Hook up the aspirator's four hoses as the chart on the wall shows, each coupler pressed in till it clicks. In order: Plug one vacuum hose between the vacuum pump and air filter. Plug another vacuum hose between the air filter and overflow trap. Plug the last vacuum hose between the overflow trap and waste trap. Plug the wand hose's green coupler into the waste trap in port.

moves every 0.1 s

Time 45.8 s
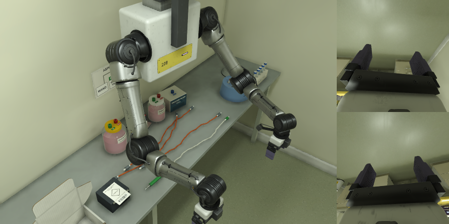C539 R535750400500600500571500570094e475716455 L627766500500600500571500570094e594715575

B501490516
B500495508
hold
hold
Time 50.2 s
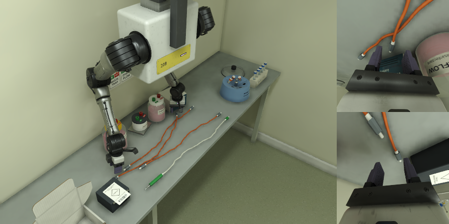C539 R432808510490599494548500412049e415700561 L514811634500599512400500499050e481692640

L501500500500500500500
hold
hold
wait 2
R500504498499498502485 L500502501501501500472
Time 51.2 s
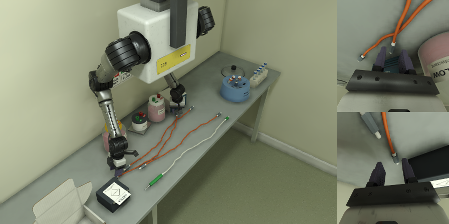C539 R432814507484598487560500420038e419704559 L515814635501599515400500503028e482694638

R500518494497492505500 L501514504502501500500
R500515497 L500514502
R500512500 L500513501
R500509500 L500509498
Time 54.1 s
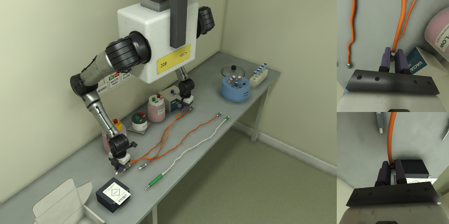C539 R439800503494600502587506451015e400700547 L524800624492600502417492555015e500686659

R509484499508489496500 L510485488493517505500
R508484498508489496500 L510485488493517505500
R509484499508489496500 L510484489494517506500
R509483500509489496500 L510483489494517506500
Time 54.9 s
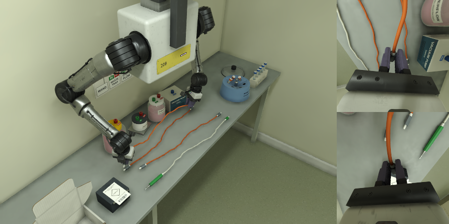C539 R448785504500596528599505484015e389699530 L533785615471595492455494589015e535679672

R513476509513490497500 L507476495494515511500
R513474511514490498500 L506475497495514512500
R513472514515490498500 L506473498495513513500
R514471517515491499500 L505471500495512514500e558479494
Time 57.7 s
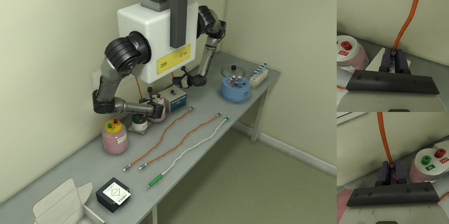C539 R461777611451529583586500551015e424720538 L509774665415529544546500589015e567684664

R495524508502499501500 L491520505
R497516506502499501500 L494514503501501501500
R499508503 L498507502
hold
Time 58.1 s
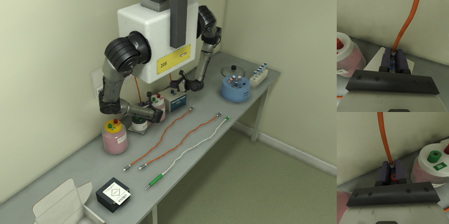C539 R459784614450526583585500552015e430721540 L506781666415526546548500588015e562691662

R500500500 L500500500
hold
hold
hold
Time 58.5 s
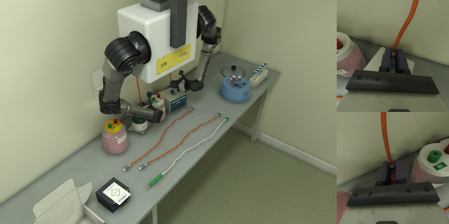C539 R459784614450526583585500552015e430721540 L506781666415526546548500588015e562690662

hold
R499503499 L502503501
R497507499 L503506502
R497511498 L504509503
R497512499 L504511503
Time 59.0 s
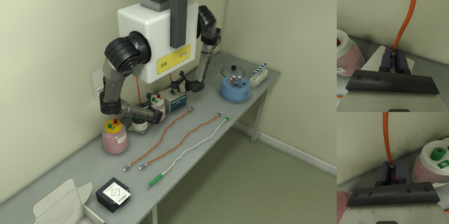C539 R458787614450526582585500552015e431722539 L507783667415526546547500588015e562692661

R498512499 L503511502
R499510499 L502510501
R500507500 L500507500
R499505500 L500505500
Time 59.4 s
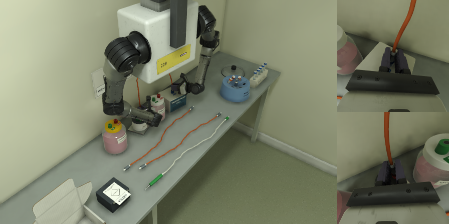C539 R458791613450525583585500552015e434723539 L507787668415525546547500588015e560695659

R499504500
hold
hold
hold
R499503500 L501503500
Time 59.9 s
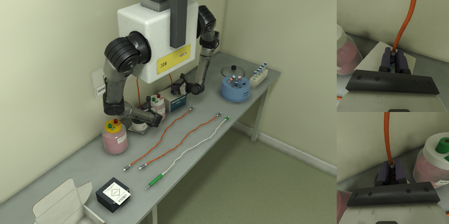C539 R458791613450525583585500552015e434723539 L507787668415525546547500588015e560696659

R499505500 L501504500
R499507500 L501507500
R499509500 L501509500
R499511500 L500511500
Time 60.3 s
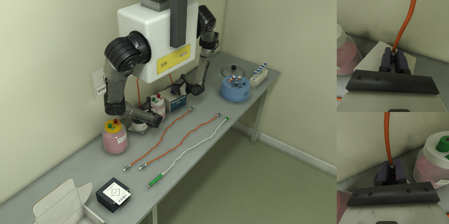C539 R458792613449524583585500552015e436723539 L508788668414524546547500588015e559697658

R499512500 L500513500
R499511500 L500513500
R499512500 L500511500
R499512500
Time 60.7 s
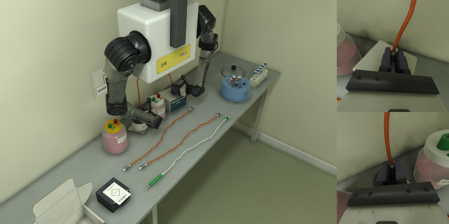C539 R458793613449523583585500552015e438723539 L507789668414522546547500588015e558699656

R499512500
hold
hold
R499509500 L500508500
R499507500 L500506500
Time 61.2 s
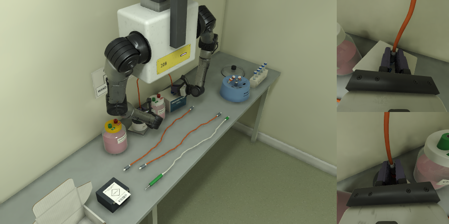C539 R458793613449522583585500552015e438724539 L507789668414522546547500588015e558699657

R499505500 L501504500
R499503500496500498517 L501503500498501496517
R499502500497500498500 L501502500
hold
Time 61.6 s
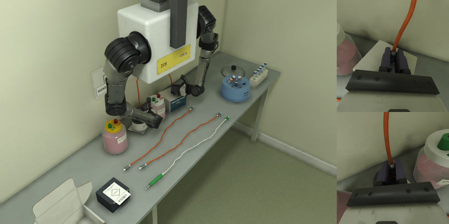C539 R458793613449525583585500552020e436724540 L507789668415524546548500588015e559698657

hold
hold
hold
hold
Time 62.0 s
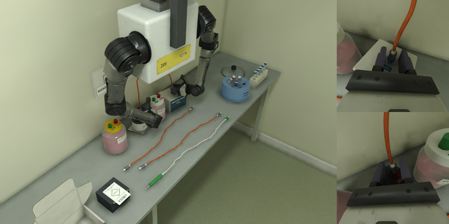C539 R458793613450526582585500552032e436723539 L508790668415526546548500588032e559698657

hold
hold
hold
R504500494498501500500 L506500496500498499500
R509499486496503500500 L514499492501497497500
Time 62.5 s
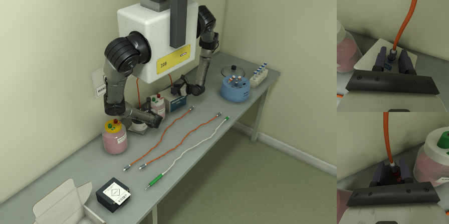C539 R459793612450528582586501551032e435723539 L509789667415527545547499588032e559697658

R513498475494505501500 L523498486502495493500
R515497468491507501518 L527497483502492490518
R511497465488509501500 L524499484502490488500
R505498466486509501500 L519501487503489486500
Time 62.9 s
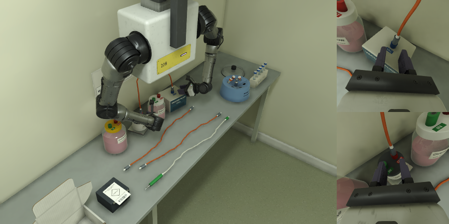C539 R464792598459540582591509541033e427723533 L520789660415539536535490593036e565692660

R501500467485510502500 L513502489504488485500
R501500468485510502500 L513503490503488485500
R501500468485510501500 L513503491503488485500
R499500469485510501500 L512503491503489485500
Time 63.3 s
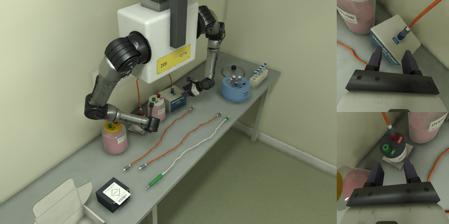C539 R465791584470557577595518524050e415720528 L526790656421556524514479597050e567685663

R498501469485511501500 L512503492503489485500
R498501469485511501500 L512503492503488485500
R498502469485510502500 L510504493503488485500
R497503470485510502500 L510505493503489485500
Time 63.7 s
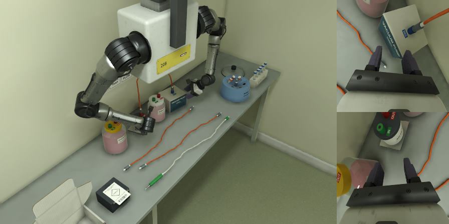C539 R464792570480573566597523503050e406715526 L530791652432572514492473596050e569679666

R496504471486510501500 L509506494503489486500
R495505471486510501500 L508506495503488486500
R494506471485510501500 L507507496503488485500
R493507472484510501500 L507507497503489485500
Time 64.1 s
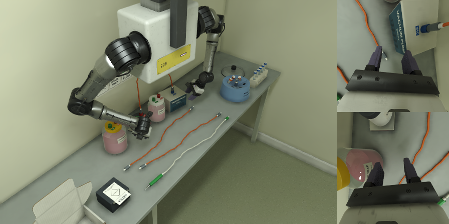C539 R462794558488585551596523483050e400711525 L534794650447585507470473591050e567676668

R491507472485510501500 L506509498503488485500
R491508473485510501500e490491503 L505510499503488485500
R490510474485510502500e492492504 L504510499504489485500
R489511475485510502500 L504511500504489485500e457504507
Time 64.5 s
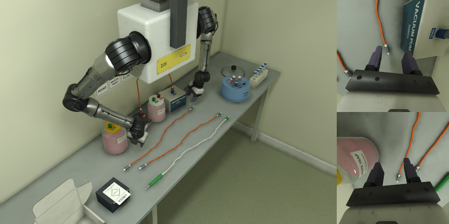C539 R457798546492594532591520464050e395707527 L536798650466594505449478583050e557676671

R489511475485510501500 L502512501503488485500
R488512475485510501500 L501512502503488485500
R487512475484510501500 L502512502504489485500
R487512475484510502500 L503512502504489484500
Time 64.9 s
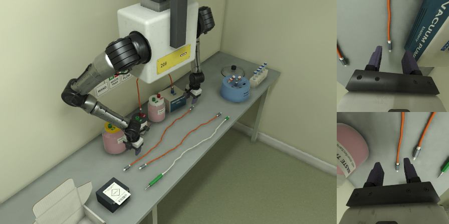C539 R452803535494599511584511447050e394703532 L538803650487599505431487572050e536679672

R487511476485510502500 L502512503503489485500
R488510477486510501500e503497512 L501511503503489486500
R491508481489508501500 L502509502503491488500
R493506486492505501500 L500506501502494491500
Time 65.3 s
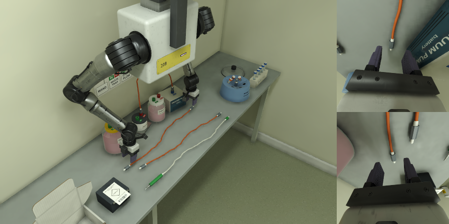C539 R448807526492599493576502435050e395702537 L538807651505599509420498560050e515684666

R496503494495503500500 L501503500501497495500
R499501499
R500500500500500500500
hold
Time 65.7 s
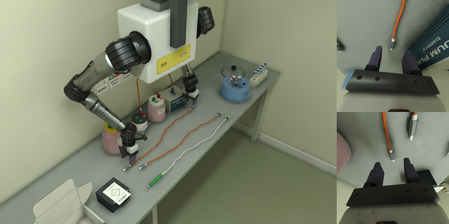C539 R447807525492599491575500434050e396701539 L538808652508599510419500559050e510685664

R500500500
hold
hold
R499506500498499502485 L501506501502500499485
R498513500496499504500 L502513502505499497500
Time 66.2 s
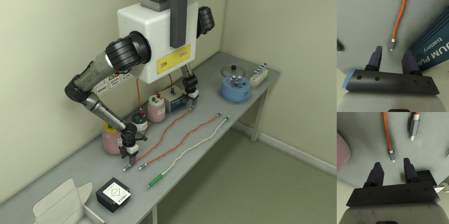C539 R447809525490599489576500435049e397702539 L539809652509599512419500559050e510686663

R498522500493499505500 L502521502507499495500
R497527499492499506500 L502526502508499494500
R498524500495499505500e520515501 L502524502506499496500
R499518499 L501518500
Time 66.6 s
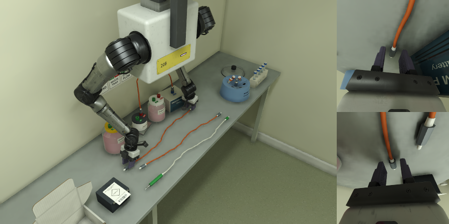C539 R446819525484597480577500436035e406708542 L539819653515597521418500558035e504698652

R499513500 L500512501
R499508501500500500500 L500508501
R500503500
L500501499
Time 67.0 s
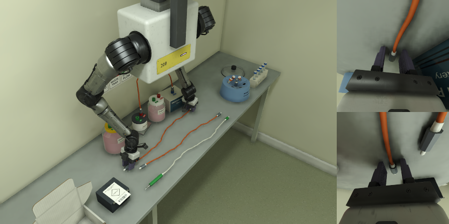C539 R446822525484597480577500436035e408710541 L539822653515597521418500558035e505701650

R500500500500500500465 L499500500500500500465
L500500500
R500501500
hold
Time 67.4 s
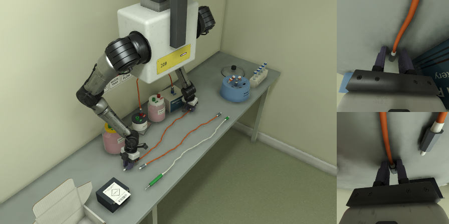C539 R445823525483597480577500436017e408710541 L539822653515597521418500558028e505701649

L500501500
hold
hold
hold
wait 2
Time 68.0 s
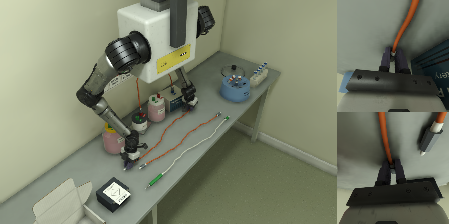C539 R446823525483597480577500436015e408710541 L539822653515597521418500558015e505701649

R500492500 L500493500e499494506
R501484500 L500484499500501500500e498486512
R504475499504496498500 L504474496498505503500
R508469497508491497500 L508468491495509506500
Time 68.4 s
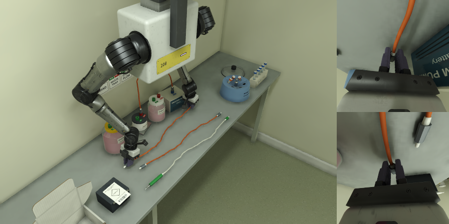C539 R447814524486598483579501439015e404707541 L541814651513597518421499562015e505695655

R512468495510488496500e474490478 L511469486493512509500
R514471496511487495500e476494472 L511472485493514511500
R515474496512486495500e480497468 L512475484492515511500
R515475496513486495500 L511476484492515511500
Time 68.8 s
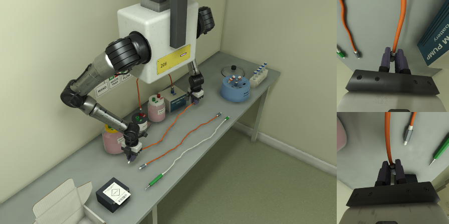C539 R452802523494600498590504456015e393703531 L545802645501600506436496577015e522683669

R515476495513486495500 L510475484492514511500
R514476496513486495500 L510475484492514512500
R513475498513487495500 L509475485492514512500
R513474500514487496500 L508474485492514513500
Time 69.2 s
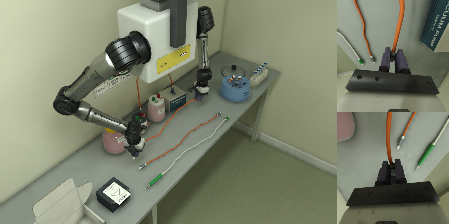C539 R458791521500599517597504476015e389703516 L549791638484599496454496589015e547673674

R513473502515487496500 L506473485493513514500e574477492
R514472503515488497500 L504472485493513514500e578477483
R512470506515489498500 L501471487494512515500e578478474
R512469508516490498500 L499469488494511516500e571479469
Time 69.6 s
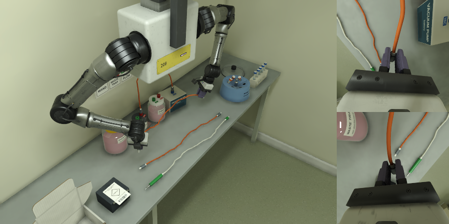C539 R464778524499592538600503495015e389704504 L550779632462592492473497596015e579663668

R511468510517490499500 L498467490495510516500e555478472
R511467513518490500500 L496466491496509516500e537481478
R510467516518491500500 L491466491497509517500
R509468518518492501500 L488467491497509518500
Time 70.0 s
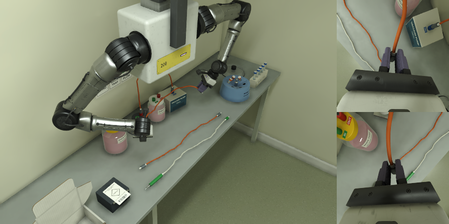C539 R468764529493580560600502509015e392707497 L547764628440580494487497599015e597654658

R507469523518492502500 L483469492498509519500
R506472528518492502500 L479472494498509518500
R503477535517492503500 L473477497499510517500
R500482541516491503500 L468482499500511516500
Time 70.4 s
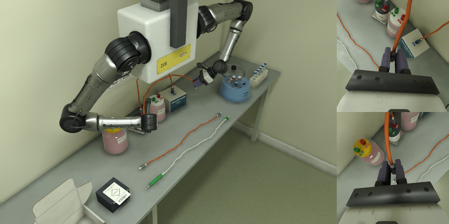C539 R470753543481561577597502522015e398712498 L537753626421562503502498600015e599653657

R496490548514491503500 L461490501500513514500
R493497553512491503500 L455497504501514513500
R490503555510491503500 L453504506501513510500
R489508554508492502500 L453509507502512508500
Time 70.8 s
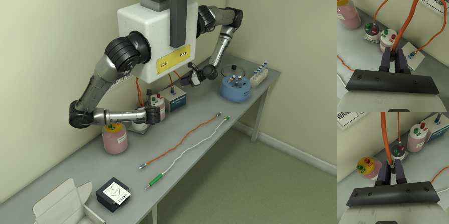C539 R467752565468546583593501536015e403716509 L518752628414547520522499598015e588666662

R488513553506493502500 L455512508502512507500
R487517552506493502500 L455513508502512506500
R488520547506494502500 L459513508501511506500
R489522541505495502500 L464513508501509506500
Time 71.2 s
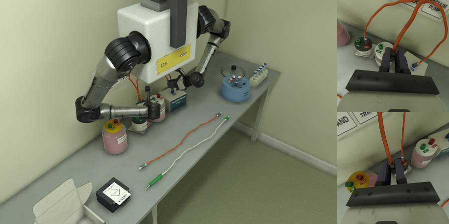C539 R462760587458537583589500545015e407717520 L499758631414538535538500592015e574681663

R490523533504496502500 L471513508502507505500
R492525527504496502500 L476512508502506504500
R492528520503497502500 L481511507502504504500
R493531515503498502500 L484512507501503503500
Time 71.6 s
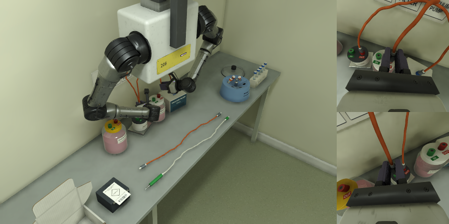C539 R458771598453531582587500550015e414720526 L489763635415531543545500589015e565690661

R492531513503498502500 L486512507502502503500
R493530511503498501500 L488511507502502503500
R495525509502499501500 L491509505501502502500
R496517506 L494506503501501502500
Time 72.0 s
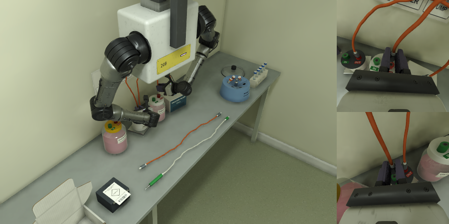C539 R455783603450526583586500552015e421722529 L484768637415527546548500588015e559695659

R498508503501500500500 L497503502
R500503500 L499501501500500500500
R501500500500500500500
R500500500
hold
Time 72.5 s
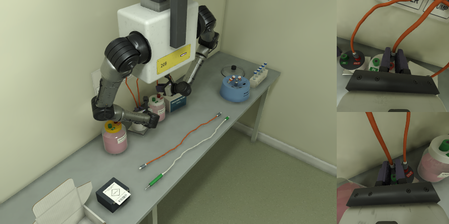C539 R455784603450526583586500552015e423723530 L484768638415526546548500588015e559696659

hold
hold
R498503499 L501503500
R497506499 L502506500
R496510499 L503509500
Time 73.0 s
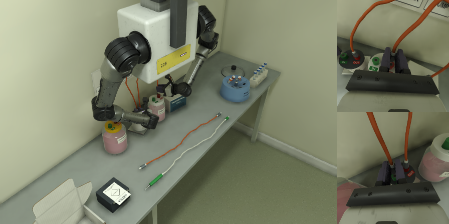C539 R454786603450526583586500552015e423723529 L484770638415526546548500588015e558696658

R497513499 L503511501
R498512499 L502511501
R499510500 L501510501
R500507500 L500507500
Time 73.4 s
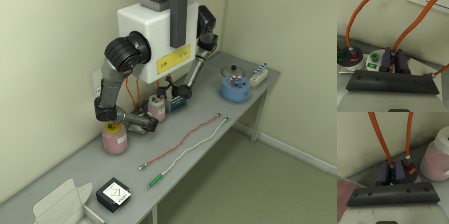C539 R453791603450526583586500552015e426724530 L485774638415526546548500588015e557699657

R499505500 L500505500
R499504500
hold
hold
R499503500 L500503499
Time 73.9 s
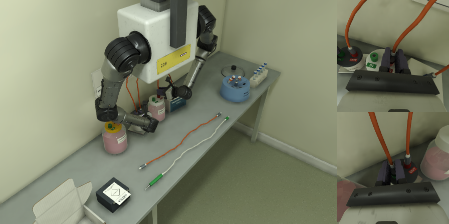C539 R453791603450526583586500552015e427724530 L485775638415525546548500588015e557699656

R499504500 L500504499
R499506500 L500506499
R499509500 L500509499
R499511500 L500511500
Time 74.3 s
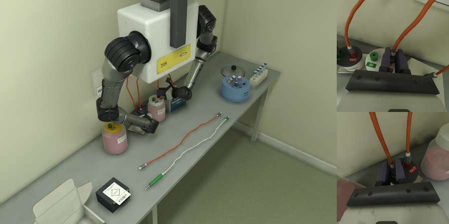C539 R453793603450525583585500552015e428724530 L485776638415524547548500588015e556700656

R499511500 L500512500
R499511500 L500511499
R499512500 L500511499
hold
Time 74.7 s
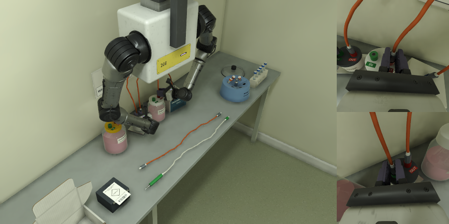C539 R453793603449522583585500552015e430725530 L485777638415523547548500588015e556701655

R499512500 L500511499
hold
hold
R499509500 L500509499
R499507500 L500506499
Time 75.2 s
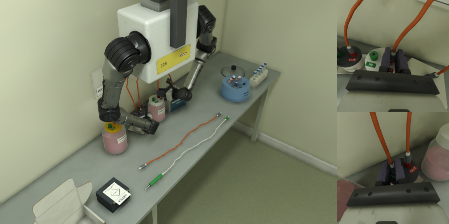C539 R453793603449522583585500552015e430725530 L485777638415523547548500588015e556701655

R499505500 L500504499
R499503500497500498517 L500503499498500497517
R499502500497500498500 L500502499
hold
